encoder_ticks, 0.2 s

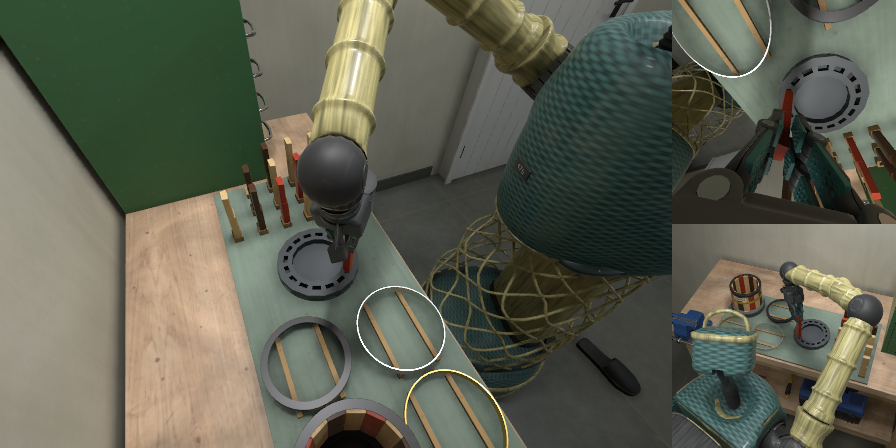R joints 123 -1 64 88 130 89 10, 632 183 174, -15 -31 -94, 89 -45 0, 13. Torso joints 591. Base. Camera 691 562 653, -6 -65 -76, -100 8 1
3442,2034,2777,3048,3526,3056,2167,13,591,0,0,2048

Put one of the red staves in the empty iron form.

3440,2033,2776,3050,3524,3052,2169,6,591,0,0,2048
